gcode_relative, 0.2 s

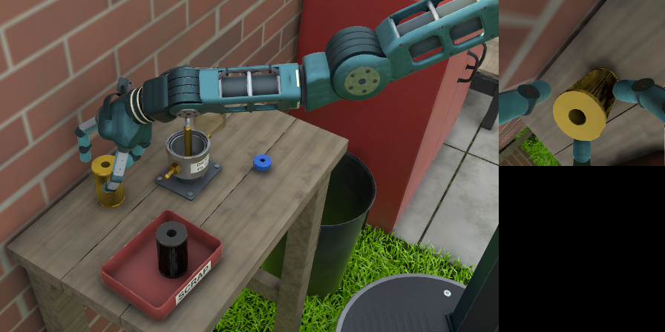R 772 -16 903, 37 -1 -93, -87 33 -36, 67, tips 0 -41 152, 36 21 152, -36 21 152. Camera 578 771 1676, -6 -72 -70, -100 3 5

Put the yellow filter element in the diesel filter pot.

G91 G1 X0.0 Y0.0 Z0.0 A0.0 B0.0 C0.0 S44.8
M100 (thumb) 0.0 7.9 0.0
M100 (index) -6.6 -4.2 0.0
M100 (middle) 6.6 -4.1 0.0
